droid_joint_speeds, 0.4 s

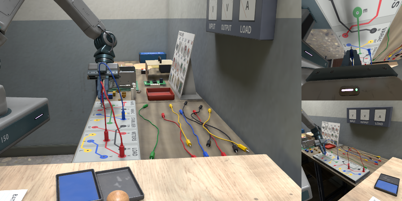R joints -77 37 -36 114 -8 56 133, 375 224 85, 7 -56 -82, 99 11 0, 10. Torso joints 535. Base. Camera 695 -800 354, -13 96 -26, 99 14 -1

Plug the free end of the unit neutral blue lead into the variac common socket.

[-0.05, 0.11, -0.02, 0.11, -0.08, -0.08, 0.07, 1.00, 0.000, 0.000, 0.000, 0.000]
